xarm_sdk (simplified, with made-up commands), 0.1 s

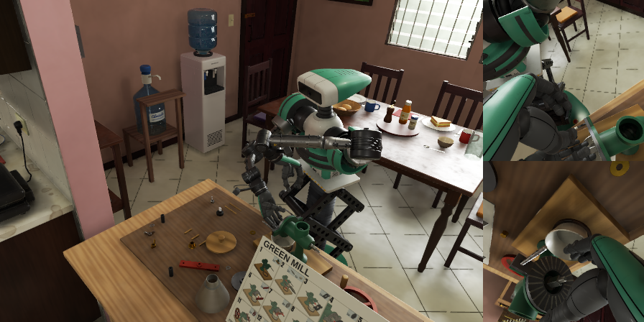R 389 272 142, -28 96 -1, -3 -1 -100, 96, tips 15 -10 123, 21 104 125, 3 104 126, -13 105 122, -28 104 103. L 356 269 296, -4 29 -96, 98 20 2, 26, tips 15 -26 125, 24 -67 125, 6 -67 125, -10 -40 66, -21 -39 59. Base. Camera 976 1117 1026, -37 -77 -52, -91 41 4
right.set_servo_cartesian([389.4, 271.9, 142.3, -90.3, 1.9, 16.4])
right.set_gripper_position(850)
right.move_thumb(15.1, -10.4, 123.5)
right.move_index(21.1, 104.5, 124.7)
right.move_middle(3.4, 104.2, 125.8)
right.move_ring(-12.6, 104.9, 121.9)
right.move_little(-27.7, 103.6, 102.7)
left.set_servo_cartesian([355.6, 268.5, 295.5, 178.5, -16.9, 102.0])
left.set_gripper_position(234)
left.move_thumb(14.8, -25.8, 124.7)
left.move_index(23.8, -67.1, 125.4)
left.move_middle(5.9, -67.4, 125.3)
left.move_ring(-9.9, -40.4, 65.7)
left.move_little(-21.1, -39.3, 59.3)
base.move(0.0, 0.0, 0.0)

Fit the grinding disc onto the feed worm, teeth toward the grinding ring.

right.set_servo_cartesian([397.3, 239.4, 142.4, -90.8, 1.7, 17.1])
right.move_thumb(15.1, -10.1, 123.7)
right.move_index(21.0, 104.7, 124.8)
right.move_ring(-12.5, 105.0, 121.9)
right.move_little(-27.6, 103.2, 103.1)
left.set_servo_cartesian([355.7, 268.1, 295.7, 178.5, -16.9, 102.0])
left.move_thumb(14.9, -25.5, 124.7)
left.move_index(23.8, -67.0, 125.4)
left.move_middle(5.9, -67.1, 125.3)
left.move_ring(-10.0, -40.3, 65.7)
left.move_little(-20.8, -39.3, 59.4)
base.move(0.1, -0.1, 0.0)
